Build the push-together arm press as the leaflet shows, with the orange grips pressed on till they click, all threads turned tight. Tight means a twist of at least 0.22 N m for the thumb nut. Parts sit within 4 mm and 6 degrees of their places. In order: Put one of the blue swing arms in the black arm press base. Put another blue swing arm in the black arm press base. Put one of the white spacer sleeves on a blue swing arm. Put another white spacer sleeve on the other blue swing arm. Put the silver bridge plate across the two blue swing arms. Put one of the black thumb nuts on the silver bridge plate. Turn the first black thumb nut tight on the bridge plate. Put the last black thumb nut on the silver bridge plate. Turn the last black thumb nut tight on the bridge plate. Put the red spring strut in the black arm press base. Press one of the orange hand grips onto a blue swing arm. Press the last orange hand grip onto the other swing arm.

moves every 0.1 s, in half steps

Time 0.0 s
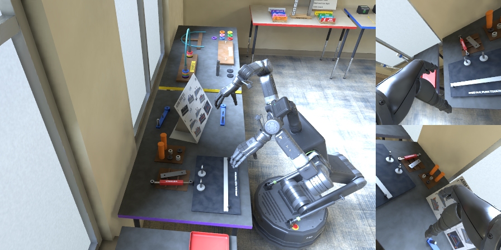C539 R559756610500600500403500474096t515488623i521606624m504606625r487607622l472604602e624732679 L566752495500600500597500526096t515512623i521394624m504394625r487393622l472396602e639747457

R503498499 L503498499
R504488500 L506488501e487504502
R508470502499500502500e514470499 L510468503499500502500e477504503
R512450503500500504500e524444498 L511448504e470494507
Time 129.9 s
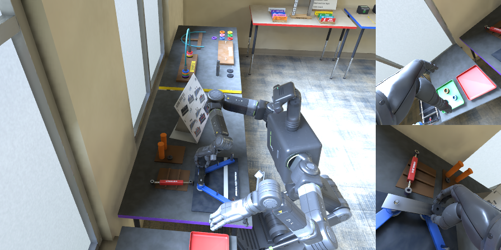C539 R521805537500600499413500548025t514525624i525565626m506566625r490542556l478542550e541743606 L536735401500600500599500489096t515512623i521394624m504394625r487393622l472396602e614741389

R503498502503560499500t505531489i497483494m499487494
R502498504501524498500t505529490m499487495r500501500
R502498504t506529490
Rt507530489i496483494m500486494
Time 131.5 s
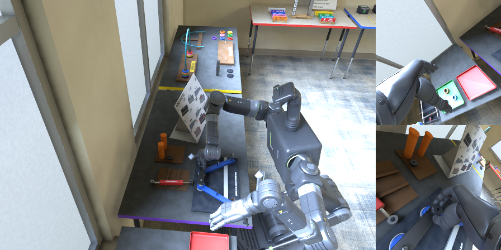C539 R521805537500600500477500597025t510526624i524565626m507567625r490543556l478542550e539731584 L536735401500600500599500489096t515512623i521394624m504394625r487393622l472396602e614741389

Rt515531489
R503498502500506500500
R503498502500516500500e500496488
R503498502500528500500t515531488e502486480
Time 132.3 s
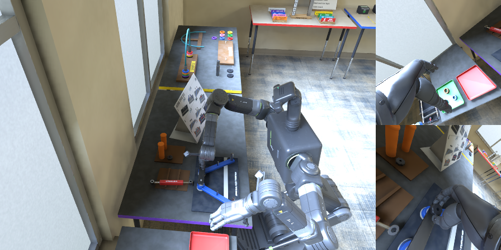C539 R521805538500600500501500600025t512526624i525565626m506567625r490543556l478542550e541724578 L537735401500600500599500489096t515512623i521394624m504394625r487393622l472396602e615741389

hold
R501498503
R502498501500502500500t508527491i497485495m499488495
Rt503511497i499494498m500495498
Rt499500500i500501500m501500500
Rt499499500i500501500m501501500
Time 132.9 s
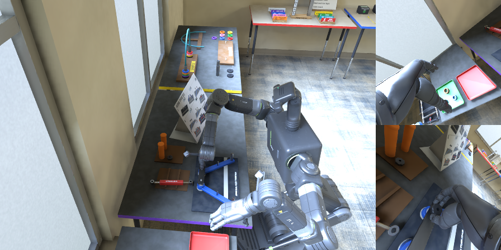C539 R521805538500600500502500600027t517525624i525566626m506568625r490543556l478542550e541723578 L536735401500600500599500489096t515512623i521394624m504394625r487393622l472396602e614741389

Rt500498500i500502500m500501500
Rt500498500i500502500m500502500
Rt500496500i500504500m500504500
Rt499494500i499508500m500508500r500500503l500499501
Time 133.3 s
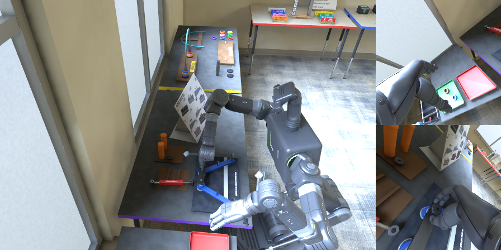C539 R521805537500600500502500600035t517521625i525570626m506571625r490543556l478542550e541723578 L537735401500600500599500489096t515512623i521394624m504394625r487393622l472396602e614741389

Rm500506500r500499504l501498505
Rt499498500m500502500r500498507l501497505
Rt499500500r500499504l501499506
Rr500500503
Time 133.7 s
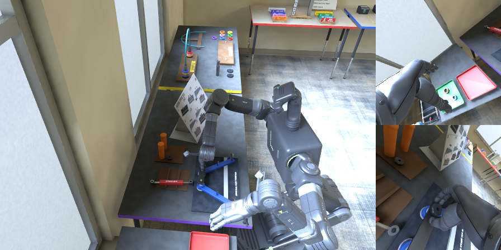C539 R521805537500600500502500600043t516518624i524576626m506575625r490541563l479539557e541723578 L536735401500600500599500489096t515512623i521394624m504394625r487393622l472396602e614741389

Ri500499500r500500502l500500503
Rr500500502
hold
Rr500499501l500500501
R502492504t500497500i500503500m500503500
R502474504r500499501
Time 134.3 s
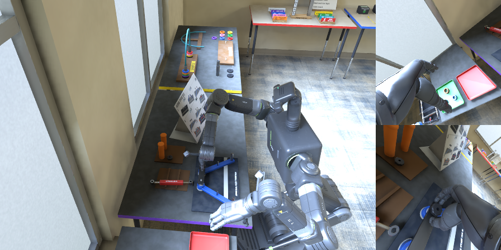C539 R521805538500600500502500600043t515518624i524576626m506576625r490541565l478539559e541723578 L536735401500600500599500489096t515512623i521394624m504394625r487393622l472396602e614741389

R500456504
R497444505m500501500
R485448514500496500500
R461462530500492500500
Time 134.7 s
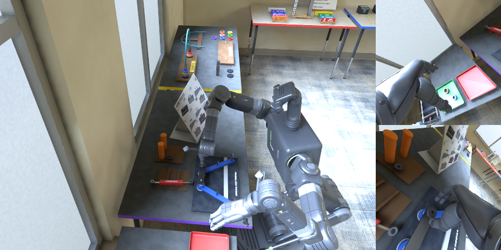C539 R520796538500600500502500600048t515515624i524578626m506578625r490540566l478539560e542718580 L537735401500600500599500489096t515512623i521394624m504394625r487393622l472396602e614741389

R436482548500488500500
R416502562500486500500e500504528
R406514567500484500500e495516527
R405518569499482502500e492520528
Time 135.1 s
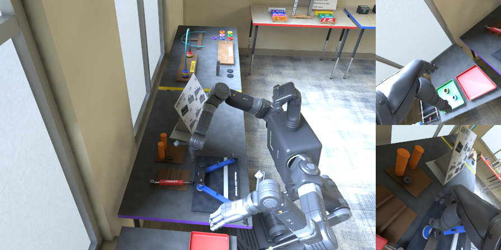C539 R505796549501600500493500600048t515515624i524578626m506578625r490540566l478539560e542719586 L536735402500600500599500489096t515512623i521394624m504394625r487393622l472396602e614741389

R404520570499482502500e493526526
R405522569501482503500
R406526567501482503500
R411534563501482503500
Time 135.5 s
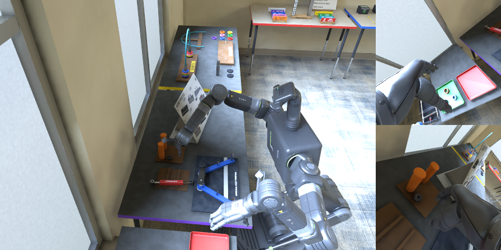C539 R486800562500600500481500598048t515515624i524578626m506578625r490540566l478539560e541725591 L537735401500600500599500489096t515512623i521394624m504394625r487393622l472396602e614741389

R425540555499486502500e487556513
R451544538499490502500
R476540521
R491524506
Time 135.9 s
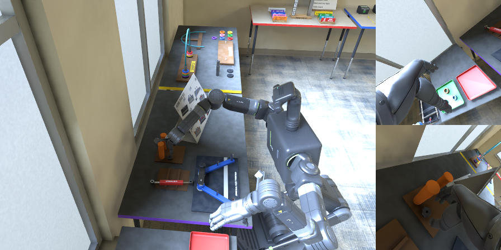C539 R475808569500600500474500597048t515515624i524578626m506578625r490540566l478539560e539733593 L536735402500600500599500489096t515512623i521394624m504394625r487393622l472396602e614741389

hold
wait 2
R502498501500500500500
hold
R502504501
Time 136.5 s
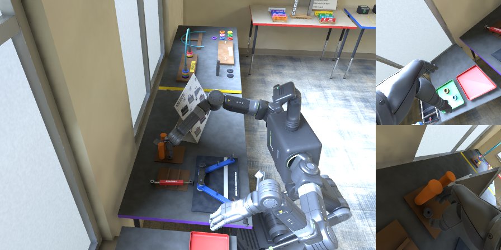C539 R474809569500600500474500597048t515515624i524578626m506578625r490540566l478539560e539734592 L536735401500600500599500489096t515512623i521394624m504394625r487393622l472396602e614741389

R501518503
R498534503
R498548503
R499552502
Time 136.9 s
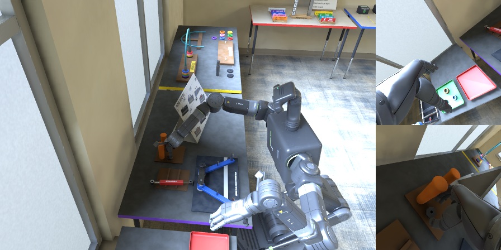C539 R474815570500600500474500597048t515515624i524578626m506578625r490540566l478539560e538738591 L536735401500600500599500489096t515512623i521394624m504394625r487393622l472396602e614741389

R502542501e495538497
R502526501e497530501
R503512502
hold
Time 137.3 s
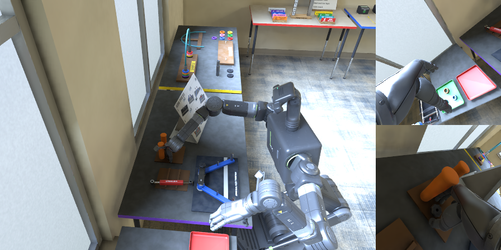C539 R474822570500600500474500597048t515515624i524578626m506578625r490540566l478539560e538744591 L536735401500600500599500489096t515512623i521394624m504394625r487393622l472396602e614741389

hold
hold
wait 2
Rt500505500i500494500m500495500
hold
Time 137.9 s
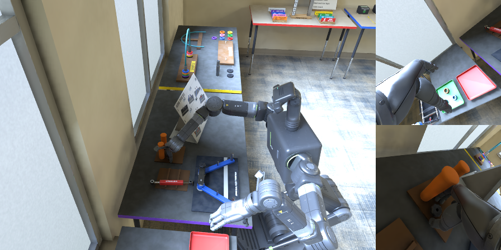C539 R474822569500600500474500597046t515516625i524577626m506577625r490540566l478539560e538744591 L536735401500600500599500489096t515512623i521394624m504394625r487393622l472396602e614741389

Rt500505500i500493500m500495500
Rt500505500i500493500m500495500
Ri500493500m500495500
Rt500504500i500493500m500495500
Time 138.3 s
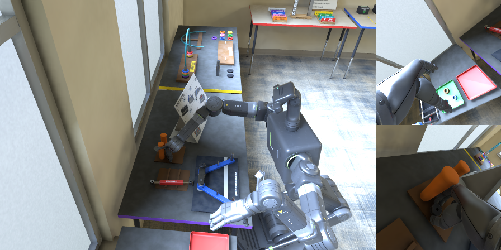C539 R474822569500600500474500597033t515522625i524568626m506571625r490540566l478539560e538744591 L536735401500600500599500489096t515512623i521394624m504394625r487393622l472396602e614741389

Rt499500500i500497499m500495500
Rm500495500
Rm500495500
Rm500495500
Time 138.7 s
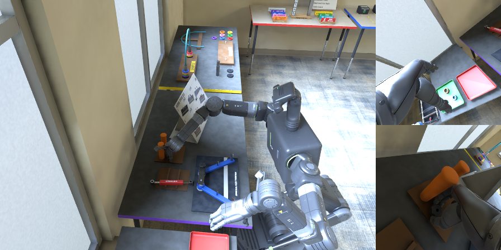C539 R474822569500600500474500597029t515521625i524565625m506565626r490540566l478539560e538744591 L536735401500600500599500489096t515512623i521394624m504394625r487393622l472396602e614741389

Rt501509499i499497500m500498499
Rt502516497i499494499m500496498r500500497l501500497
Rt501517496i499494498m500495497
Ri499491498m500492497r500500497
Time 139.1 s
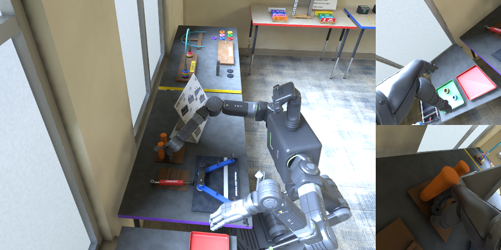C539 R474822569500600500474500597026t515523625i524565626m506565626r490540563l479539557e538744591 L536735401500600500599500489096t515512623i521394624m504394625r487393622l472396602e614741389

R501492503t501515497r500500497l501501497
R501474503
R507454497500496500500t501516497r500500497l501501498
R515436486500486500500t501517496r500501497l500500498
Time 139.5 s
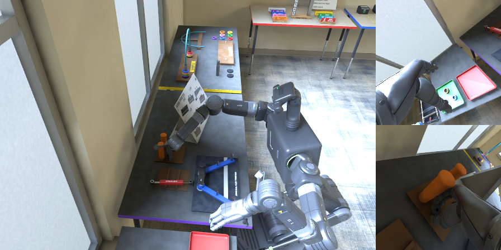C539 R474818569500600500473500596026t515523625i524564626m507564625r490540560l479540554e538742592 L536735401500600500599500489096t515512623i521394624m504394625r487393622l472396602e614741389

R528432470500474500500i498491497m499492497l500500498
R541438452500460500500t501518496r500501497l500500498
R553452436500450500500l500501498e512448514
R560462424500440500500r500501498
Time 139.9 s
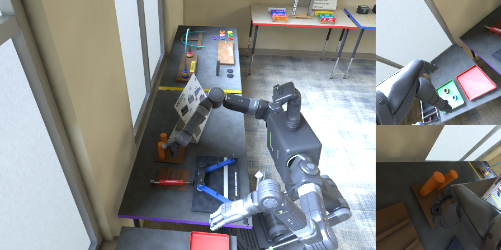C539 R481807561500600500451500587026t514523625i524564626m506564625r490541557l479540552e540732597 L537735401500600500599500489096t515512623i521394624m504394625r487393622l472396602e614741389

R567468416500434500500t502519495m500491496l500501499
R569470413500432500500i499490497r499501499
R568470415500432500500e510470503
R568470415498432499500t502521495r500501500e509468496
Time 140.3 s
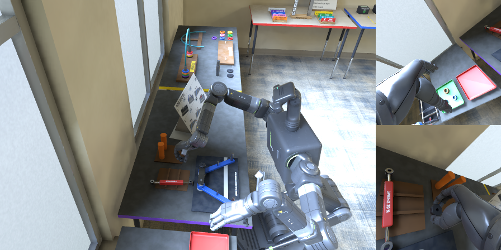C539 R494801544499600501418499557026t515523625i524564626m506564625r490542556l478541551e542725598 L537735401500600500599500489096t515512623i521394624m504394625r487393622l472396602e614741389

R571470414498430499500r500501500
R571470414498432499500
R569474416500432500500i498489497
R565476420500436500500e504482486
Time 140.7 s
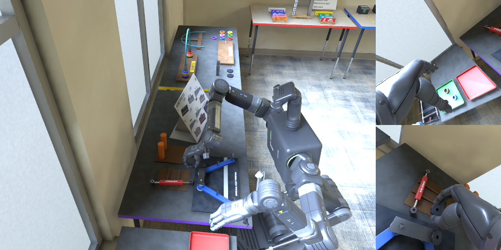C539 R507796527500600500401500515025t515523625i524564626m506564625r490543556l478541551e544720597 L537735401500600500599500489096t515512623i521394624m504394625r487393622l472396602e614741389

R560484424500440500500e501488479
R553500436498448499500e498496480
R539516451498460499500e491514483
R526534472498476499500e488520488
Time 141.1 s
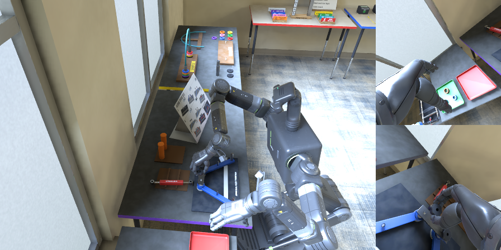C539 R517795514499600500402500479025t515523625i524564626m506564625r490543556l478541551e543719594 L537735401500600500599500489096t515512623i521394624m504394625r487393622l472396602e614741389

R514538488498488499500
R504524498
hold
hold
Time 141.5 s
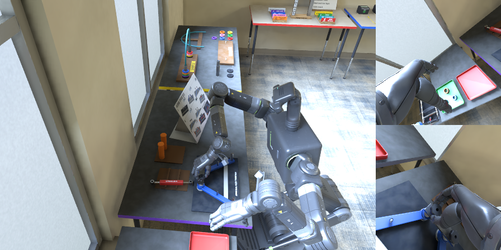C539 R518801512500600500404500474025t515523625i524564626m506564625r490543556l478541551e542722593 L536735401500600500599500489096t515512623i521394624m504394625r487393622l472396602e614741389

hold
R500500504500500500500
R497506505
R497510505
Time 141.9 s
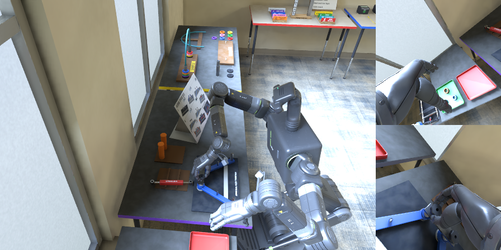C539 R518801512500600500404500474025t515523625i524564626m506564625r490543556l478541551e542723593 L537735401500600500599500489096t515512623i521394624m504394625r487393622l472396602e614741389

R498512503
R501514503
R502514501
hold
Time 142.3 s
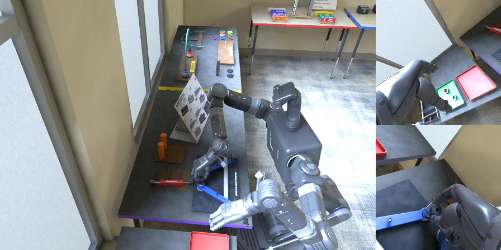C539 R518804512500600500403500474025t515523625i524564626m506564625r490543556l478541551e541725593 L536735401500600500599500489096t515512623i521394624m504394625r487393622l472396602e614741389

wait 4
R504498500
hold
hold
R504498500500514500500
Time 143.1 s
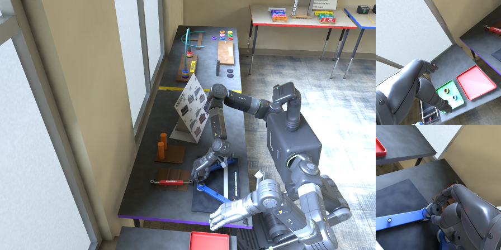C539 R518804512500600500403500474025t514524625i524564626m506564625r490543556l478541551e541725593 L536735401500600500599500489096t515512623i521394624m504394625r487393622l472396602e614741389

R504498500500530500500
R503498499500558500500e495498443
R503498499500582500500
R503498499500596500500
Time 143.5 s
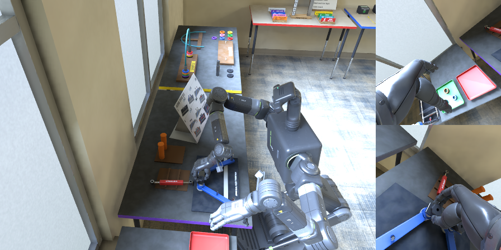C539 R518804512500600500401500516025t512524625i524564626m506565625r490543556l478541551e540725584 L537735401500600500599500489096t515512623i521394624m504394625r487393622l472396602e614741389

R504498500500594500500t505520495i498488496e498514415
R504498500500562500500
R504498500500530500500
R504498500500508500500
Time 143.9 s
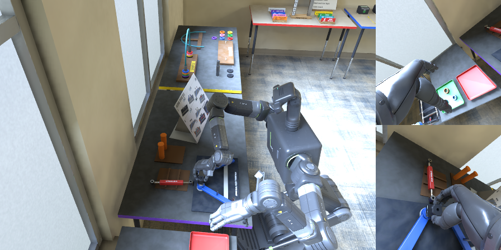C539 R518805513500600500413500549025t513524625i525564626m506565625r490543556l478541551e540727574 L536735401500600500599500489096t515512623i521394624m504394625r487393622l472396602e614741389

Rt506519495i497488496m500489496
R504498498
Rt503510498i499494498m500494498
Rt499500500i501500500m499500500
R503498499500498500500t499499500i501500500m500501500
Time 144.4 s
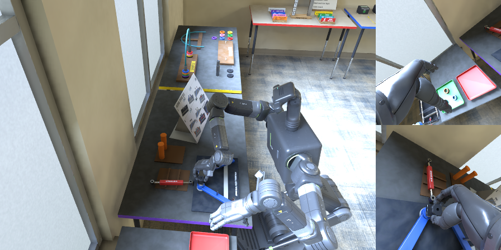C539 R518805513500600500413500550027t514524625i525565626m506566626r490543556l478541551e540727573 L536735402500600500599500489096t515512623i521394624m504394625r487393622l472396602e614741389

R503498499t499498500i500501500m500501500
R503498502500490500500t500498500i500501500m500501500
R503496502498480499500t500497500i500502500m500502500
R503498502498456499500t501493500i499510499m500508499r500498503l500500502
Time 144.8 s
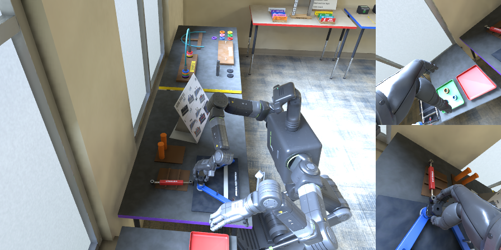C539 R518804512500600500410500544032t513521625i525568626m506569626r490543556l478541551e540726574 L537735401500600500599500489096t515512623i521394624m504394625r487393622l472396602e614741389

R503498502500422500500t502496500i499511499m501509499r500497504l500499503e501490564
R502498504500394500500i499506499r500498506l501498506
R502496504500382500500t501501500m500501500e510492599
R502498504500384500500i500498500l500500503
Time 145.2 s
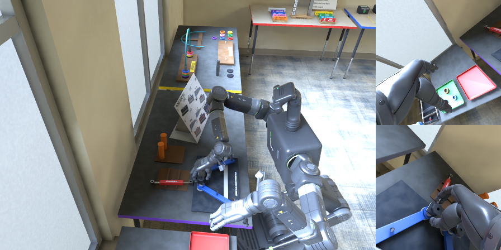C539 R519805512501600501401501484044t515518625i524577625m506577625r490540562l479539556e541725590 L537735401500600500599500489096t515512623i521394624m504394625r487393622l472396602e614741389

R501498503498386499500r500500502l500500502e517496588
R501498503498396499500m500499500r500500502l500500502e518486562
R501496503497412501500r500500502e516478535
R501496503497428501500r500500502
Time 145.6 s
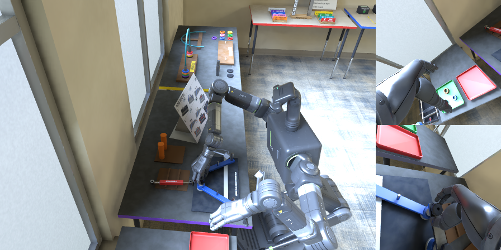C539 R519805512500600501435501424042t515518625i524575625m506576625r490540564l478539559e544723602 L536735401500600500599500489096t515512623i521394624m504394625r487393622l472396602e614741389

R501498503498440499500
R499498502500440500500e495530516
R497496501499438502500e488572528
R499498502499438502500e487600534
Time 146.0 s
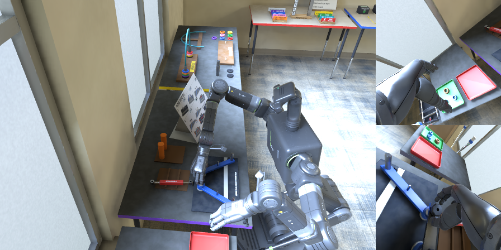C539 R518804512500600501470501405042t515518625i524575625m506575625r490540566l478539559e544727606 L537735401500600500599500489096t515512623i521394624m504394625r487393622l472396602e614741389

R502498504498438499500e487610522
R503498502498454499500
R503498502498474499500
R502496501499492502500
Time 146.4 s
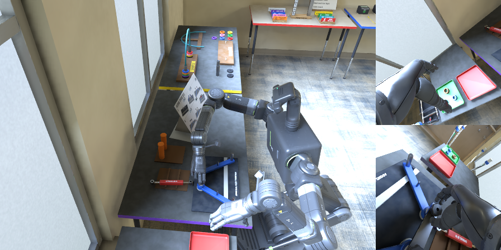C539 R518804512501600500500500400042t515518625i524575625m506575625r490540566l478539559e542742609 L536735401500600500599500489096t515512623i521394624m504394625r487393622l472396602e614741389

hold
hold
hold
hold
R501500503
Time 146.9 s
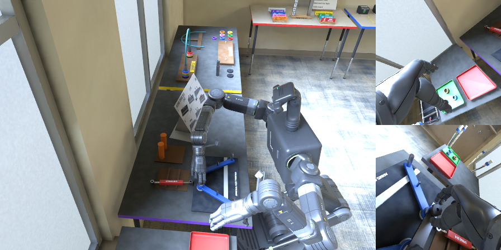C539 R518804512500600500500500400042t515518625i524575625m506575625r490540566l478539559e542742609 L536735401500600500599500489096t515512623i521394624m504394625r487393622l472396602e614741389

R501500503
hold
hold
R514498480
R526498457
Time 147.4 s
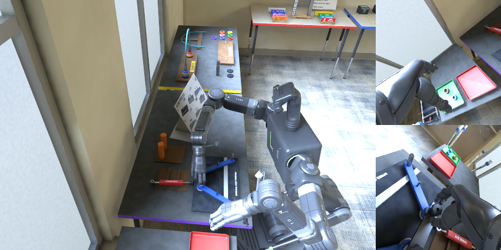C539 R519805512500600500500500400042t515518625i524575625m506575625r490540566l478539559e542743608 L536735402500600500599500489096t515512623i521394624m504394625r487393622l472396602e614741389

R525498447
R513498452500500500500
R489498461t499512499
R470498472t496515499
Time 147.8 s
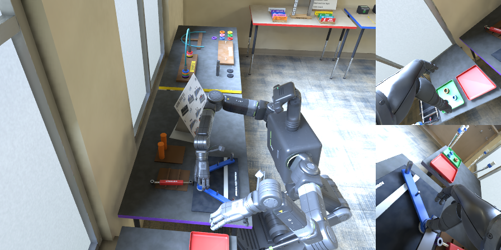C539 R522805503501600501500501400049t522511625i524575625m506575625r490540566l478539559e539742600 L537735402499600500599500489096t515512623i521394624m504394625r487393622l472396602e614741390

R459498494t492513498
R458498515t489509499
R472500535t489501499
R489500545t492495500
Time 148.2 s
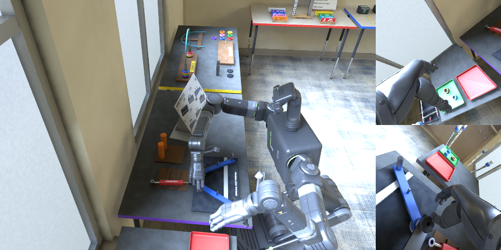C539 R515805503500600500500500400030t515530622i524575625m506575625r490540566l478539559e539744599 L536735401500600500599500489096t515512623i521394624m504394625r487393622l472396602e614741389

R512500542t494491501
R530500532t499487502e510488530
R542502511t504486503
R546500493t509488503
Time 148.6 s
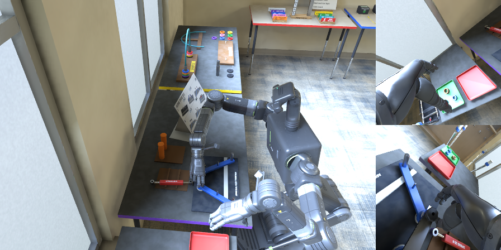C539 R518805508499600500500500400042t501518622i524575625m506575625r490540566l478539559e541743605 L536735402500600500599500488096t515512623i521394624m504394625r487393622l472396602e614741389

R534500474t514495502
R518502462t518504502
R493502461t516513501
R475500468t509520500
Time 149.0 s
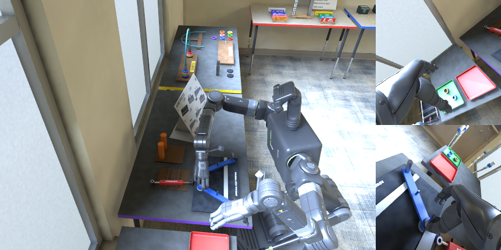C539 R522805503500600501500501400059t522501624i524575625m506575625r490540566l478539559e540742600 L537735402500600500599500488096t515512623i521394624m504394625r487393622l472396602e614741390

R462498489t500522500
R459500510t495519500
R470502534t493509500
R487502548t491500500e508502533
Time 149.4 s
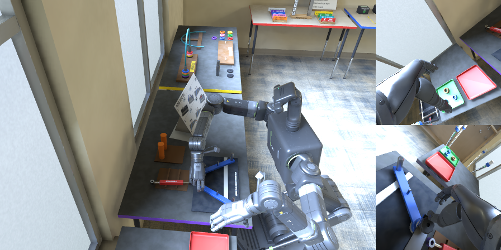C539 R516805502500600500500500400028t528532622i524575625m506575625r490540566l478539559e539745599 L537735401500600500599500489096t515512623i521394624m504394625r487393622l472396602e614741389

R510502560t489492502e513494548
R524502566t486482503
R522506553t488472506
R512502538t492459509
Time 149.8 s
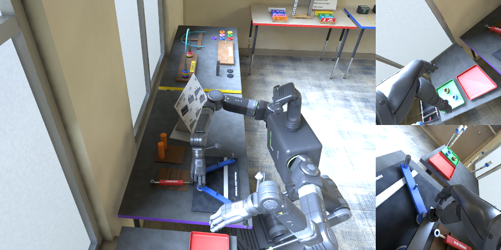C539 R518805509500600499501499400006t515554614i524575625m506575625r490540566l478539559e541744607 L537735400500600500599500489096t515512623i521394624m504394625r487393622l472396602e614741389

Rt494449510
Rt494441509
Rt495434507
Rt497434506
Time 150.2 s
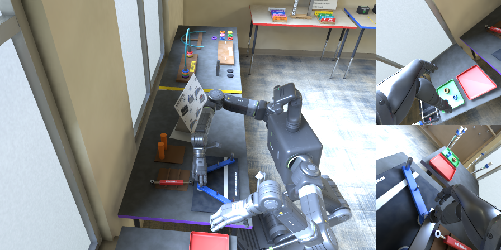C539 R519802509500600498501498400017t517544618i524575625m506575625r490540566l478539559e542743608 L537735401499600500599501489096t515512623i521394624m504394625r487393622l472396602e614741389

Rt496440502i500501500m500501500
Rt501460496i500507500m500507500
Rt502509501
Rt502523503
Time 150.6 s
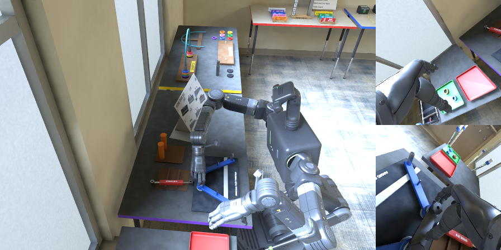C539 R518806514501600500500500400079t513485621i524579625m506579625r490540566l478539559e542744609 L536735403500600500599500488096t515512623i521394624m504394625r487393622l472396602e614741390

Rt501523502
hold
hold
R514500480i500498500m500498500
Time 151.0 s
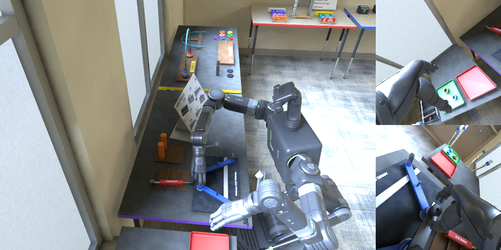C539 R518805513500600500500500400057t515511624i524582625m506582625r490540566l478539559e542744609 L537735401500600500599500489096t515512623i521394624m504394625r487393622l472396602e614741389

R525500459t500505500i500495500m500495500
R525498447m500495500
R511496455t500501500i500495500m500495500
R489496463t500510500i499500500m500499499
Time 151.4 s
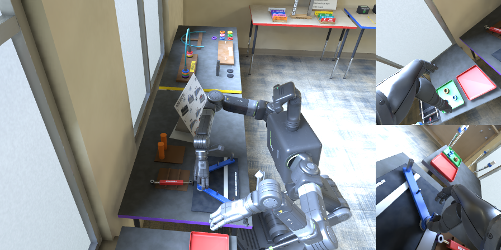C539 R522805505501600501500501400057t519505624i524577625m506577625r490540566l478539559e540743602 L537735402500600500599500488096t515512623i521394624m504394625r487393622l472396602e614741389

R472498474t497518499i499497500m500498499r500500498l501500498
R459498491t495525498i499495499m500495498r500500497e495506481
R457498514t491523497i499493499m500493498r500500497l501500497
R469500533t492515498i500491499m500492499r500500497
